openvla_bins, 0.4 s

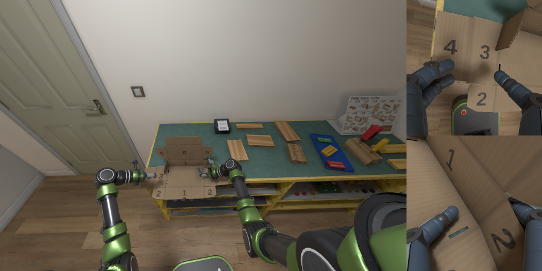R -15 192 952, -66 -19 73, 46 -87 19, 54, tips 0 -31 145, 12 34 146, -12 47 145. L -306 235 821, 18 30 94, 97 -21 -12, 54, tips 0 36 146, 12 -35 146, -12 -35 146. Base. Camera 840, 0 -71 -71

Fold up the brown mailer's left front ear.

128 128 128 128 128 128 103 128 127 128 128 129 128 128 129 128 146 186 123 120 159 130 111 128 128 128 128 128 128 128 128 128 128 128 128
